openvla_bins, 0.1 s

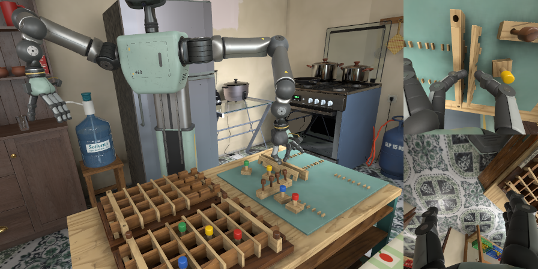R -576 -65 915, 6 95 32, 97 2 -24, 126, tips 0 -75 145, 23 74 147, 0 74 147, -23 74 147. L 352 111 1069, 15 92 36, -85 31 -43, 13, tips 0 16 144, 23 -102 129, 0 -14 146, -23 -102 129. Base. Camera 542, -6 -95 -32

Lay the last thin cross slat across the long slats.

128 128 128 128 128 128 255 128 128 128 128 128 128 128 128 128 128 128 128 128 128 128 128 128 128 28 128 128 128 128 128 128 128 128 128 128 128 128 128 128 128
